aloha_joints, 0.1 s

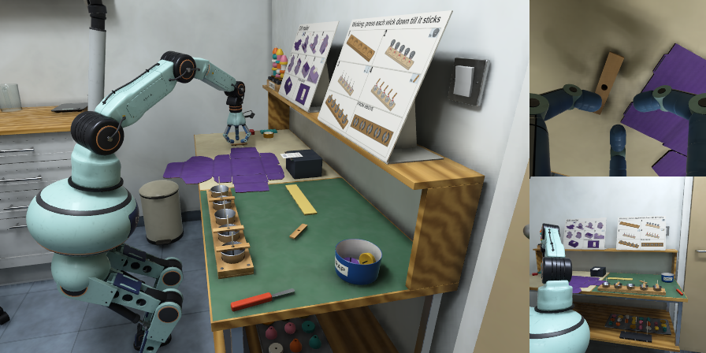R joints -42 47 61 -7 61 142, 464 444 26, 2 5 -100, -13 -99 -5, 37, tips 0 -27 132, 23 13 132, -23 13 132. Torso joints 152. Base. Camera 255 -1170 503, 19 91 -38, 98 -21 -1
[-0.738, 0.826, 1.058, -0.128, 1.065, 2.484, 0.26, 0.000, -0.027, 0.132, 0.023, 0.013, 0.132, -0.023, 0.013, 0.132, 0.152, 0.000, 0.000, 0.000]

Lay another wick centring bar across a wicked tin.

[-0.743, 0.861, 0.993, -0.135, 1.115, 2.454, 0.27, 0.000, -0.026, 0.132, 0.024, 0.013, 0.133, -0.023, 0.014, 0.133, 0.152, 0.000, 0.000, 0.000]
